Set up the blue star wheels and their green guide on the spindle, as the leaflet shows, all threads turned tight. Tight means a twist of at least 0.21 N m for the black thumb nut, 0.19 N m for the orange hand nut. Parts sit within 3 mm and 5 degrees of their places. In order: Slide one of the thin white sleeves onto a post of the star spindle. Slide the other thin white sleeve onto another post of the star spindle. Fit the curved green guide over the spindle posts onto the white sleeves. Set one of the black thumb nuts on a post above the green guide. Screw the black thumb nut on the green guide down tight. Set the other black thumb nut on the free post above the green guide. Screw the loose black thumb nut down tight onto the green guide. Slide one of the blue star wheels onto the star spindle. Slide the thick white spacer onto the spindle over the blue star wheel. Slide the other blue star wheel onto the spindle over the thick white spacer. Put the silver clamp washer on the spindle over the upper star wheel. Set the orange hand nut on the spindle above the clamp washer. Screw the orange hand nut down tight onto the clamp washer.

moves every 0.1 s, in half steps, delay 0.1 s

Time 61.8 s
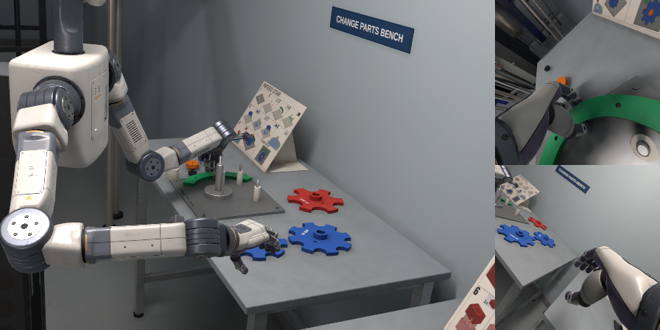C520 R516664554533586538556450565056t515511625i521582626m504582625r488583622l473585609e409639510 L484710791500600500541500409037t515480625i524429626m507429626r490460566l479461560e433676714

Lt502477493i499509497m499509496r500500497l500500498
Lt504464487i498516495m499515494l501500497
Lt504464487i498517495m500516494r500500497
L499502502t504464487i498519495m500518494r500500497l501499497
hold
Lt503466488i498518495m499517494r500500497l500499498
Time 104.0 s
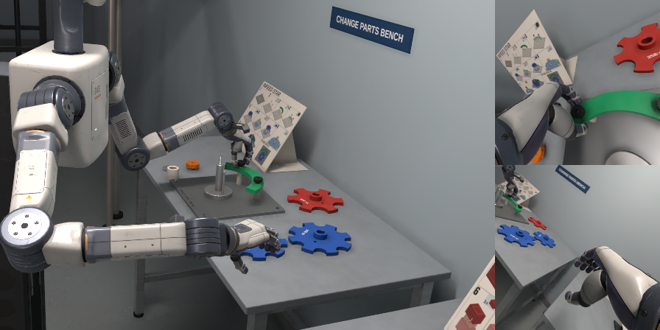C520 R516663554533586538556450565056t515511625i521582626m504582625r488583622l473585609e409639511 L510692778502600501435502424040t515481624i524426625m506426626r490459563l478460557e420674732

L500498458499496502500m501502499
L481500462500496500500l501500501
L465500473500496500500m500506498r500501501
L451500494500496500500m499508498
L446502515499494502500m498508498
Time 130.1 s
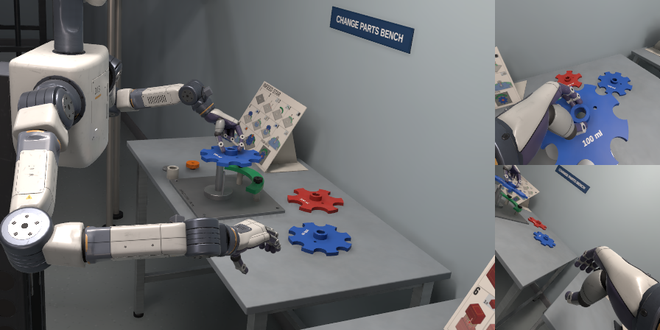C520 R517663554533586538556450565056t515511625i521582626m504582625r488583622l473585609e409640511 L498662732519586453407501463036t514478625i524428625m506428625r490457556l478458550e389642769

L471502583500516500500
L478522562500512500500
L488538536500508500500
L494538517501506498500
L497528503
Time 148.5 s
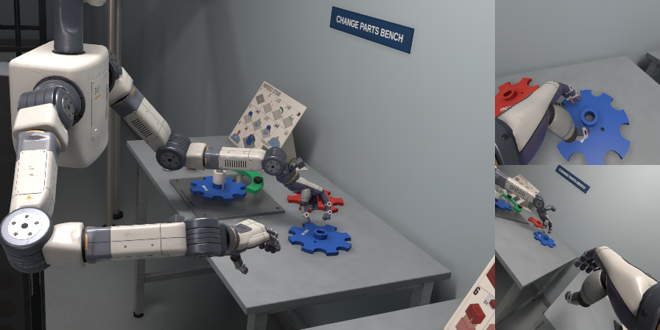C520 R516663554533586538556450565056t515511625i521582626m504582625r488583622l473585609e409640510 L571700690527586457415500447056t515489624i524418626m506418625r490460566l479461560e455663714

hold
hold
hold
L503514492
L507530486
L509538480502500501500
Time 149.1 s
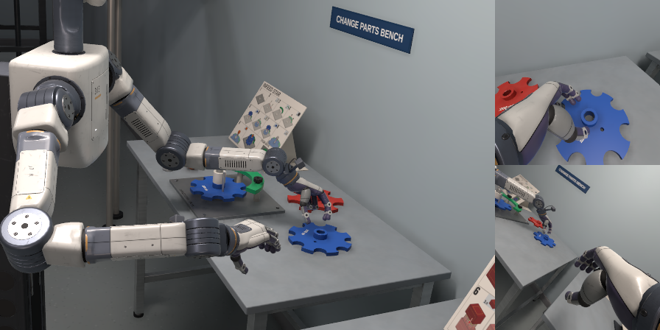C520 R516663554533586538556450565056t515511625i521582626m504582625r488583622l473585609e409640510 L571702689527586457415500447056t515489624i524418626m506418625r490460566l479461560e455663712

L510536482
L510530484
L508522490
hold
L499506497
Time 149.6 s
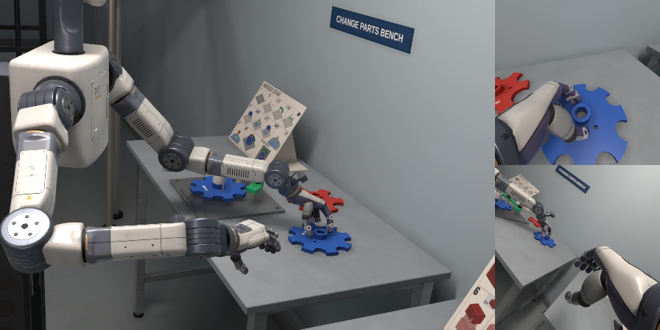C520 R517664554533586538556450565056t515511625i521582626m504582625r488583622l473585609e409640510 L573709686527587458415500447055t515489624i524418626m506418625r490460566l479461560e458662708

hold
Lt500493500i500506500m500505501
Lt500487500i500512500m500512501
Li500512500
Lt500495500i500506500m499508500
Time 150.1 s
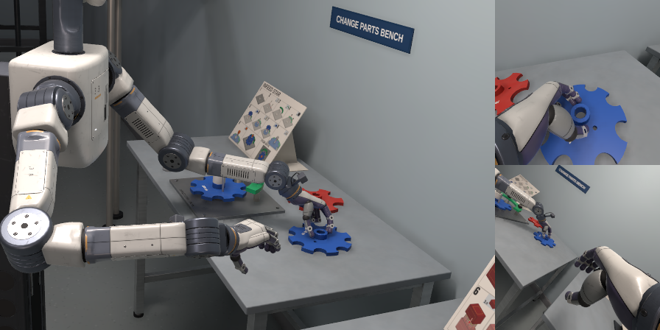C520 R516663554533586538556450565056t515511625i521582626m504582625r488583622l473585609e409640510 L573709686527587458415501447045t515483624i524424626m507421626r490460566l479461560e458662708

Lt501500500i500502500m499501500
Lt502486497i499509498m499507497r500500499l500500499
Lt503471492i498516496m499514495r500500497l501500497
Lt504462486i497521494m499519493
Lm499518494r500500497
Li497521494m499519494r500500497l501500498
Lt504465487m499518494l500500498
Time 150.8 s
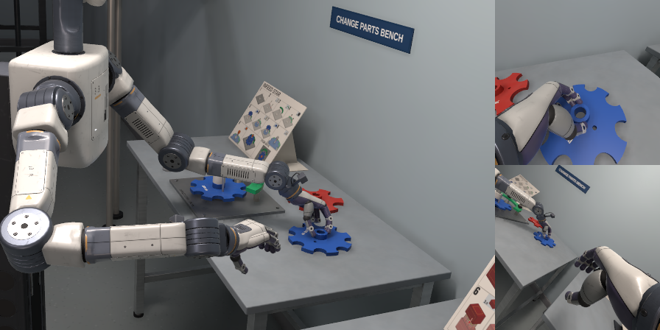C520 R516663554533586538556450565056t515511625i521582626m504582625r488583622l473585609e409640510 L573709685527587458415501447036t514478624i524428626m507427625r490460563l479461557e458662708

Lt504467489i498520495r500500497l500500498
Lt504470490i498519495m499516495r500500497l500500498
L498504499t504473492i498517496m500514496l500499498
L497494501t503475493i498516496m500513496r500499498l500499498
L494480504499496502500t503476493i498515496l500499498
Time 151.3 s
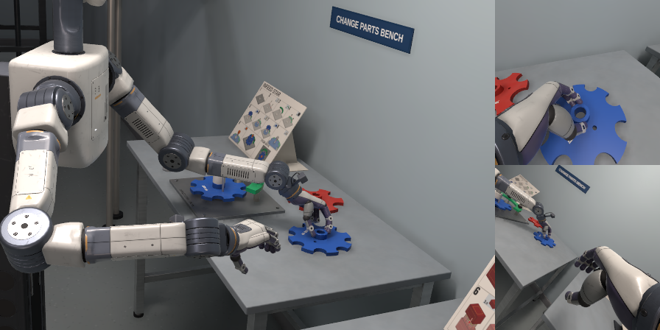C520 R516663554533586538556450565056t515511625i521582626m504582625r488583622l473585609e409640510 L573709685527587458415501447036t514479624i524428626m507427625r491460558l479460553e458662708

L485456514500490500500t503480495i498513497m499510497r499499498l500499498
L468436525501486498500t503478495m499511497r499499499
L446426540501480498500t503476494i498514497m499512497l500499499
L432426550498478499500t503474493i499515497r500498499
L425430559498476499500t503473492i499515496e445526542
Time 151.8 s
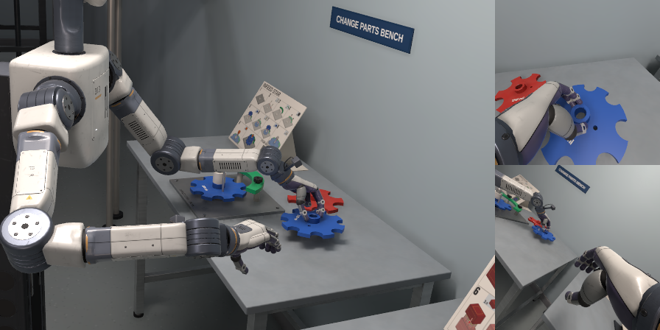C520 R517663554533586538556450565056t515511625i521582626m504582625r488583622l473585609e409640510 L565697692532587462422501437036t514480624i523428626m506428625r490459556l478459551e451667712

L423436562500478500500
L422442562500478500500t503474493i498514496
L420444561500478500500
L416446564499478502500
L416448564499478502500
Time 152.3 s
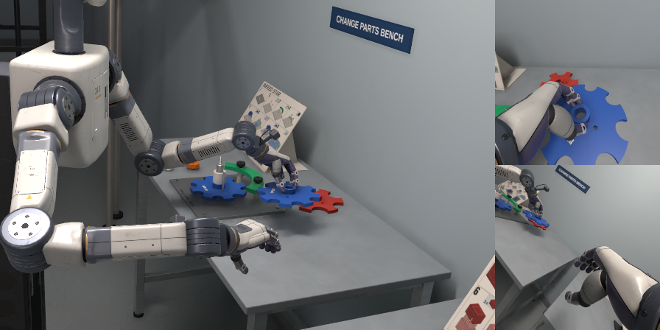C520 R517663554533586538556450565056t515511625i521582626m504582625r488583622l473585609e409640510 L545681708540586469437501422036t514480624i524429626m506428625r490457556l478458551e436673721

L416452566502476501500
L416456566502476501500e450504534
L413456567500476500500
L413458567500478500500
L413462567500478500500
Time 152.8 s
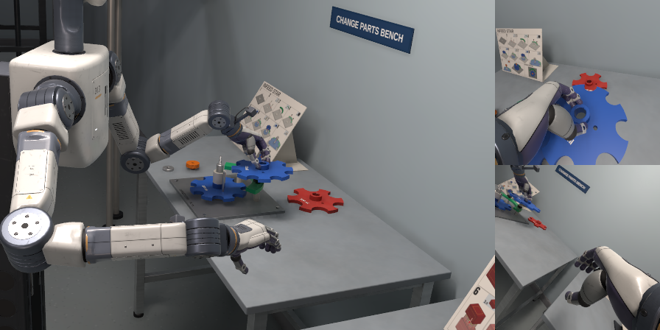C520 R517663554533586538556450565056t515511625i521582626m504582625r488583622l473585609e409639511 L523670725545586478455501411036t514480624i524429626m506428625r490457556l478458551e423675729

L413466567499476502500
L411470569501474503500e447498524
L411478569502474501500e444498521
L416490564502474501500e441502511
L425502559500474500500e442504501
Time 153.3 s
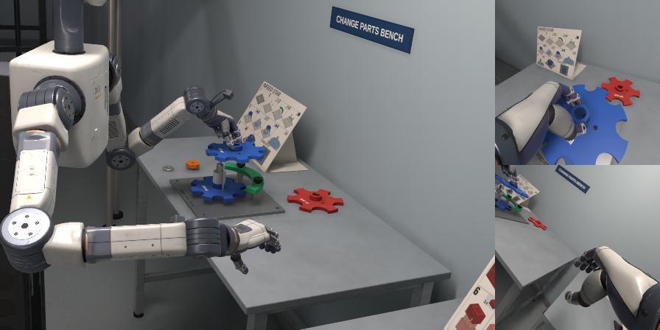C520 R517664554533586538556450565056t515511625i521582626m504582625r488583622l473585609e409639511 L500663743549586489475501403036t514480624i524429626m506428625r490457556l478458551e409675734

L448514541500478500500e449504493
L469526523500484500500e464504488
L487524508
L497516503
L500504500502498501500
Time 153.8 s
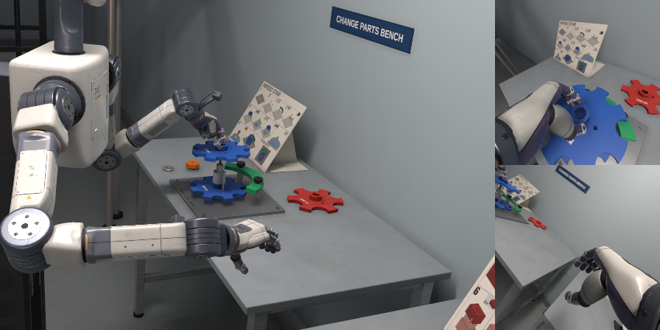C520 R517664554533586538556450565056t515511625i521582626m504582625r488583622l473585609e409640510 L491667751550586495489501401036t514480624i524429626m506428625r490457556l478458551e397676733

L500502500t502474493
hold
hold
hold
L500502500499502504500
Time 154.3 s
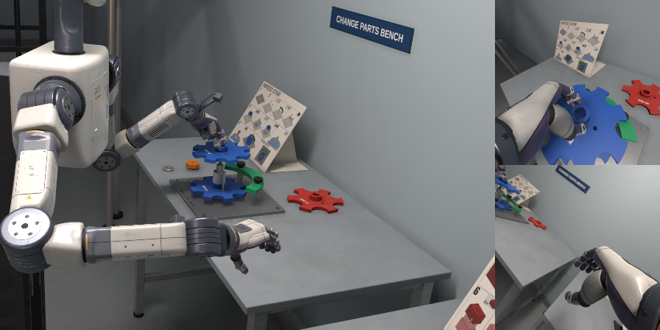C520 R517663554533586538556450565056t515511625i521582626m504582625r488583622l473585609e409640510 L491668751550587496490501400036t514480624i524429625m506428625r490457556l478458551e397676732

L499508502500504506500
L499514502500504506500
L500520500501504504500
L500532500
L498540499
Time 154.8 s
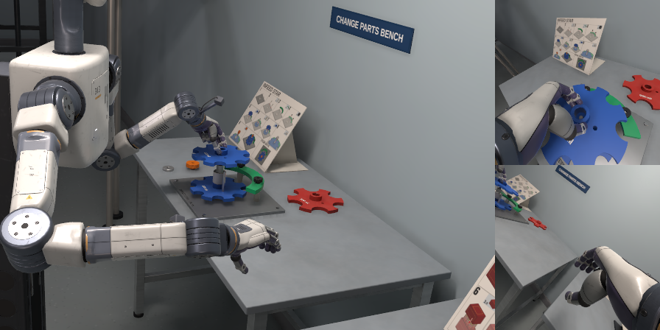C520 R517663554533586538556450565056t515511625i521582626m504582625r488583622l473585609e409640510 L491672751546589495487501401036t514480624i524429625m506428625r490457556l478458551e397676733

L498536499
L500524500500500500500
L500518500e487498500
L500518500
L500518500
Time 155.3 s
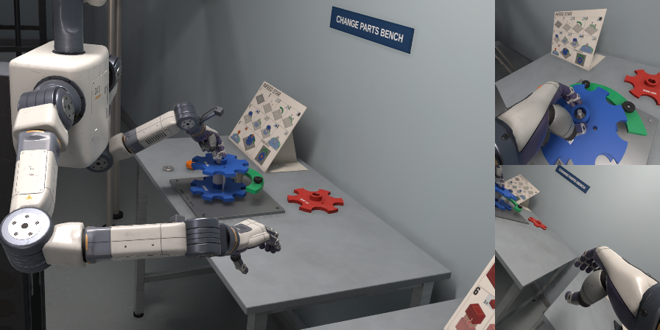C520 R517663554533586538556450565056t515511625i521582626m504582625r488583622l473585609e409639510 L491680751546589495487501401036t513480624i524429625m506428625r490457556l478458551e392677730

L498522499
L498518499
L498512499
L500504500
hold
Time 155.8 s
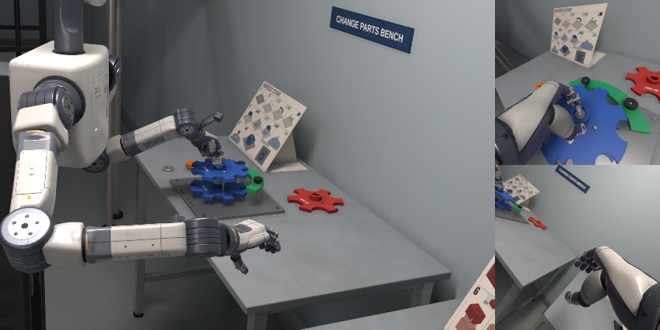C520 R517663554533586538556450565056t515511625i521582626m504582625r488583622l473585609e409639511 L491684751546589495487501401036t513480624i524429625m506428625r490457556l478458551e389677729

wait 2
L500502500t501487498i499507499m500506499
Lt500499500i500500501m500501500
Lt500502500i500498500m500498500
Lt500504500i500496500m500496500
Lt500506500i500493499m500492500r500501502l500501501
Lt501505500m500492500r500503503l501503503
Lt501502500m500492500r500502506l501502505
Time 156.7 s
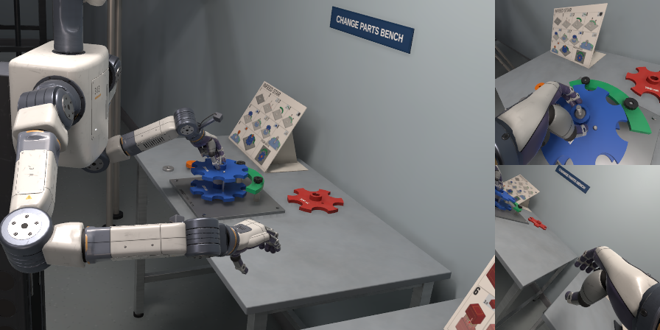C520 R517664554533586538556450565056t515511625i521582626m504582625r488583622l473585609e409639510 L491684751546589495487501401045t513484625i524424626m506425625r490457556l478458551e389677729

Lt501500500i500499500r500501504
L502496501m500497500l500500502
L500482500r500500502l500500502
L500466500m500501500
L500454500m500503500r500500502
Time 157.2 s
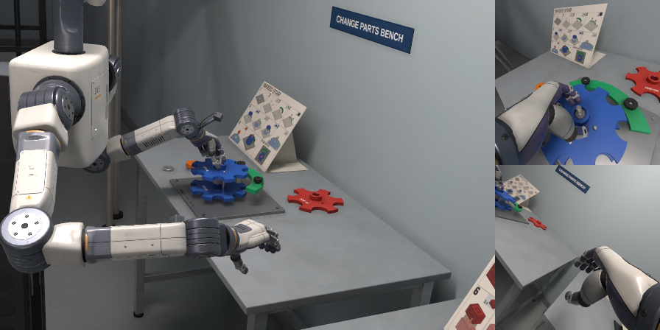C520 R517663554533586538556450565056t515511625i521582626m504582625r488583622l473585609e409639511 L491683751546589495487501401053t515486625i524420625m506417625r490460562l478461556e390677729

L500454500r500500502l500500502e525494519
L500460500r500500502
L502476501r500500502
L500490500l501500501
L500498500r500500501
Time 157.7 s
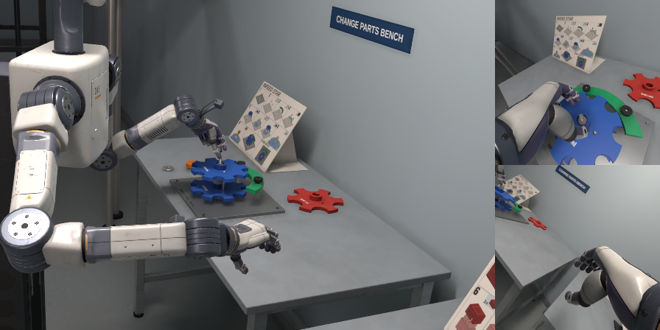C520 R517663554533586538556450565056t515511625i521582626m504582625r488583622l473585609e409639511 L491673751546589495487501401051t515486625i524420625m506420625r490460565l478461559e395676732

hold
hold
Li499499500m500501500
Lt500506501i498492501m499510497
Lt500515501i495483501m499529479
Lt501522499i495479499m500534460
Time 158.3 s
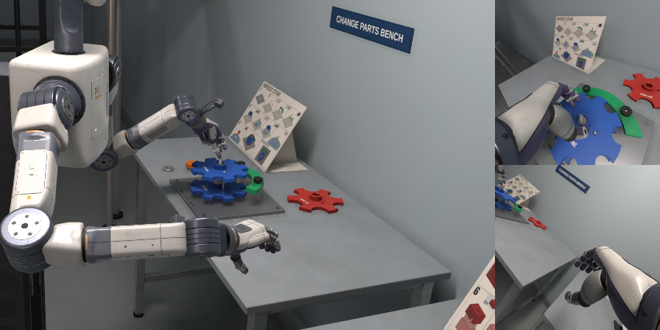C520 R517663554533586538556450565056t515511625i521582626m504582625r488583622l473585609e409639510 L491673751546589495487501401055t514493626i522411627m505434619r490460566l479461559e395676733

Lt501519497i494483497m501522460
Lm501508474
Lm501501488
Lt500502500m500501494
hold
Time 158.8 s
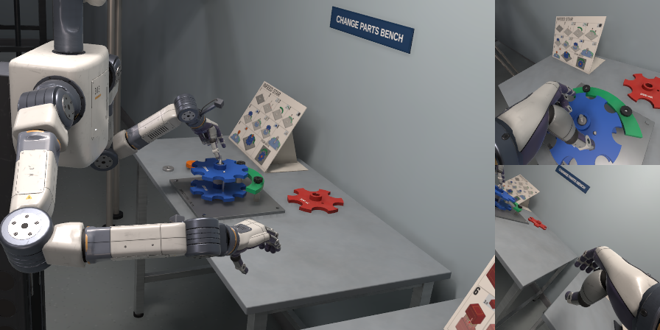C520 R517663554533586538556450565056t515511625i521582626m504582625r488583622l473585609e409639510 L491673751546589495487501401071t515511623i516395624m506456577r490460566l479461559e395676733

hold
Lm500500499
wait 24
L493492508501502504500t500490501i499516501
L485486520501502509500t500489501i499517498
L467494541502504511500t500487500i500515495
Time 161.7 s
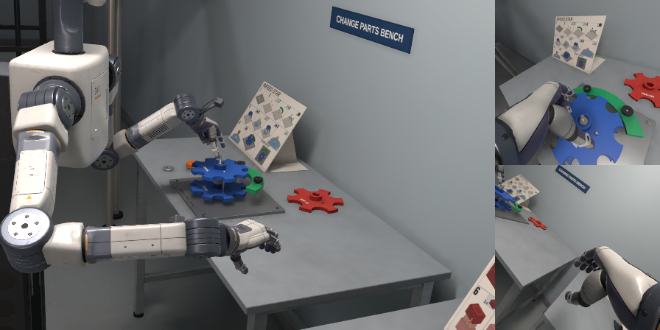C520 R517664554533586538556450565056t515511625i521582626m504582625r488583622l473585609e409639510 L490672752544590495486501401061t515507624i515404625m506457574r490460566l479461559e395676733

L452510560501504515500t500490497i501513484
L439524572500506517500t500489490i500505492
L433530576502506518500t500488484i500503492e430476520
L433536578505506517500t501490492i500501501e427474515
L433540578505504517500t500490502i502512494m500500498r500500498l500500498e431474510
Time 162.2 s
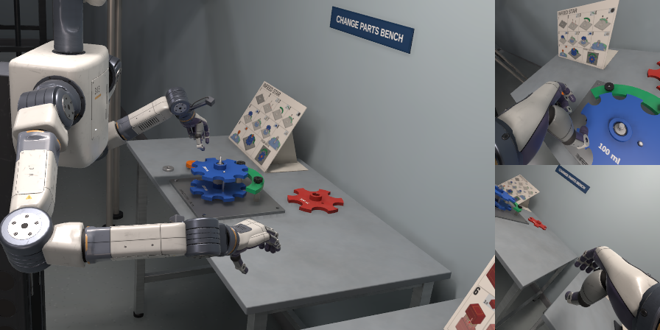C520 R516663554533586538556450565056t515511625i521582626m504582625r488583622l473585609e409640511 L475676769531595494482500402034t516487612i515419612m506457574r490460566l479461559e384671739

L435544577503504516500t500500499i500501496m500499500r500500501l500500501e439476504
L436546575503504516500t499499497i499500500m500499500r499500500l500500501e446476503
L436548575503504516500t500503493i499494500m500500501r500500501l500500501e451476502
L436550575504504514500e454476503
L437552573506504515500i500499498
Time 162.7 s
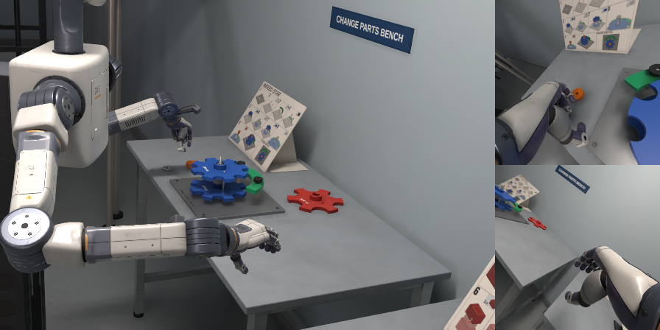C520 R517663554533586538556450565056t515511625i521582626m504582625r488583622l473585609e409639511 L458689789516599496477500403030t516484609i516422609m506456574r490460566l479461560e369665741

L440556570505504517500
L444558565505504517500
L453558558504504514500
L465550541504504512500
L481536523504504508500
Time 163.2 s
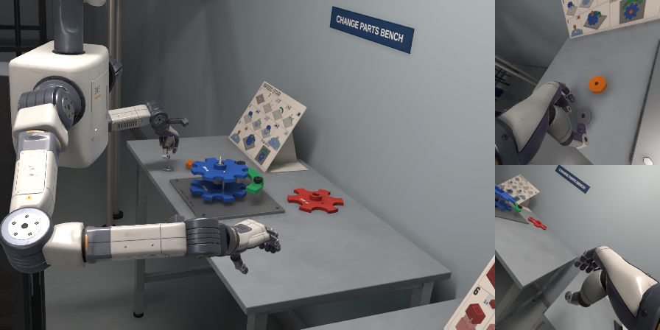C520 R517663554533586538556450565056t515511625i521582626m504582625r488583622l473585609e409640510 L443703806503600498474499404031t516485608i516421608m506456574r490460566l479461560e362660742

L492520510
L497508503
hold
hold
hold
L502516501501500503500
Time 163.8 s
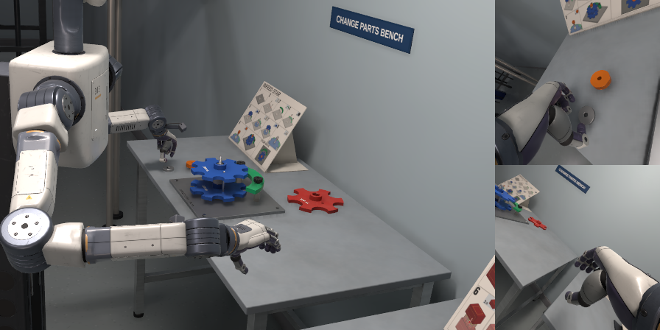C520 R517663554533586538556450565056t515511625i521582626m504582625r488583622l473585609e409640510 L441707808501600500472500404031t516485608i516421608m506456574r490460566l479461560e362659742

L502534501
L502542501e506508496
L500542500e506506496
L500534500
L500526500
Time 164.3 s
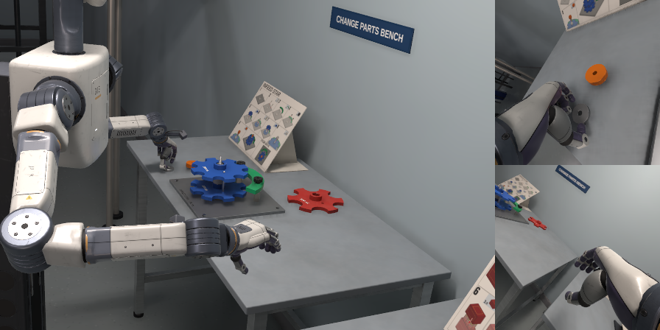C520 R517664554533586538556450565056t515511625i521582626m504582625r488583622l473585609e409640510 L441715808499600500472500404031t516485608i516421608m506456574r490460566l479461560e363661741

hold
hold
L498504499t500497499i500505500
Lt501496499i501505500
hold
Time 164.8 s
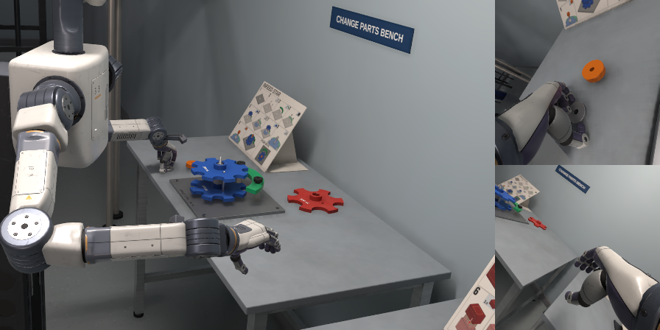C520 R517664554533586538556450565056t515511625i521582626m504582625r488583622l473585609e409639510 L441718808500600500472500404030t516484607i516422608m506456574r490460566l479461560e364662740

Lt501495500i501505500
Lt500496499i501504499
Lt500488497i501512496m500500497r500500497l500500498
Lt501481494i503518492l501500497
Lt501480494i503520492m500500497r500500497
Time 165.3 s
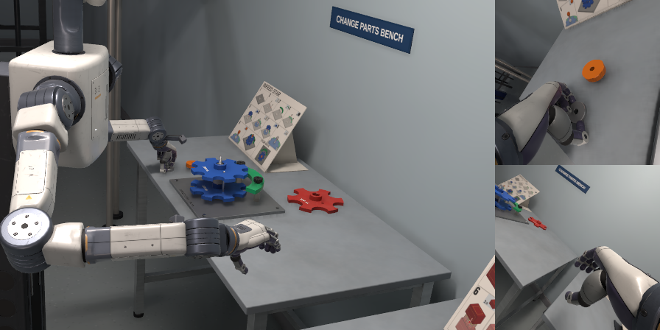C520 R517664554533586538556450565056t515511625i521582626m504582625r488583622l473585609e409640510 L441718808500600501472500404024t516480606i517426607m506456573r490460565l479461559e364662740

Lt502480493m500500497r500500497l501499497
Lm500500497r500500497
Lt502481494m500500497r500500497l500500498
Lt501483494i503518493m500500497r500500497l500500498
Lt500484495m500500497l500500498
